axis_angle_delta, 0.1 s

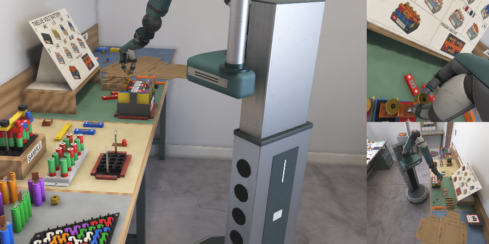R 560 147 974, 0 0 -100, 97 26 0, 9, tips 16 29 124, 16 61 126, 6 45 63. Base. Camera -884 1055 1431, 71 -60 -37, -63 -77 4

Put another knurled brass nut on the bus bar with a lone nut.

position: 0.0 -0.1 -0.1; gripper: 0.0; thumb: 0.1 1.0 -0.3; index: 0.2 -1.0 -0.3; middle: 0.0 0.0 0.1
base: 0.0 0.0 0.0
